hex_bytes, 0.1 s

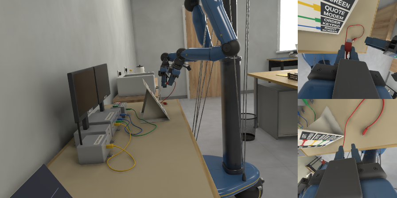R 89 259 1733, -14 88 -45, 29 47 83, 26. L 126 225 1605, -36 84 41, 4 -43 90, 19. Base. Camera 411, -2 20 98, 100 9 0

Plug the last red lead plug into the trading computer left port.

7F28558956DF86191ABA280B78D7AB87F7EB83FFF9800800800
